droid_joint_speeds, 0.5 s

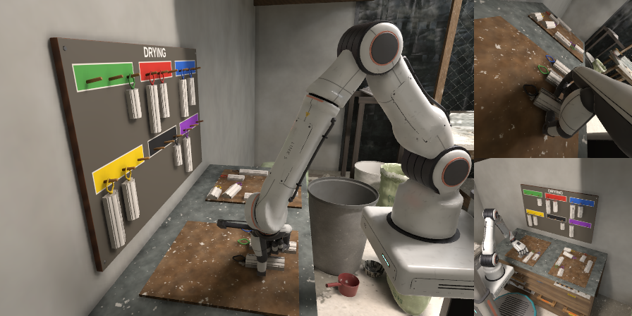R joints -17 33 121 153 -62 -15, 487 -3 788, -1 0 -100, -11 -99 0, 24, tips 23 34 156, 24 98 156, 9 61 97, -14 57 87, -30 57 78. Torso joints 537. Base. Camera 490 741 1382, 9 -94 -32, -100 -9 -1

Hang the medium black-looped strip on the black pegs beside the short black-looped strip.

[0.00, -0.12, 0.06, 0.00, -0.04, 0.01, 0.93, 0.000, 0.000, 0.000, 0.000, 0.000, 0.000, 0.000, 0.001, -0.012, -0.001, 0.003, -0.009, -0.002, 0.003, -0.009, 0.000, 0.000, 0.000, 0.000]
